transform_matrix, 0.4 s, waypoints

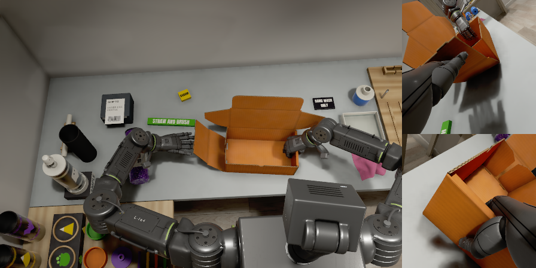R 450 -128 818, -2 -11 -99, 2 99 -11, 4, tips 11 30 103, 18 47 104, 3 46 103, -11 45 102, -23 45 92. L 461 308 879, 3 -20 -98, -19 96 -21, 22, tips 47 -87 62, 22 -118 84, 3 -125 90, -15 -121 82, -34 -105 70. Base. Camera -39 188 2113, 42 3 -91, -4 -100 -5
right matrix: -1.000 0.021 -0.016 0.450 0.023 0.993 -0.113 -0.128 0.013 -0.113 -0.994 0.818; gripper: 0.004; thumb: 0.011 0.030 0.103; index: 0.018 0.047 0.104; middle: 0.003 0.046 0.103; ring: -0.011 0.045 0.102; little: -0.023 0.045 0.092
left matrix: -0.982 -0.188 0.026 0.461 -0.189 0.960 -0.204 0.308 0.013 -0.205 -0.979 0.879; gripper: 0.022; thumb: 0.047 -0.087 0.062; index: 0.022 -0.118 0.084; middle: 0.003 -0.125 0.090; ring: -0.015 -0.121 0.082; little: -0.034 -0.105 0.070
base: 0.000 0.000 0.000

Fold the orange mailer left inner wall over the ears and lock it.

right matrix: -1.000 0.016 -0.018 0.450 0.018 0.993 -0.119 -0.127 0.016 -0.120 -0.993 0.815; gripper: 0.000; thumb: 0.014 0.056 0.090; index: 0.017 0.031 0.097; middle: 0.004 0.042 0.102; ring: -0.010 0.042 0.100
left matrix: -1.000 -0.010 -0.009 0.477 -0.008 0.973 -0.232 0.238 0.011 -0.232 -0.973 0.920; gripper: 0.023; thumb: 0.047 -0.088 0.063; index: 0.022 -0.120 0.081; middle: 0.004 -0.130 0.084; ring: -0.015 -0.122 0.082; little: -0.033 -0.104 0.071
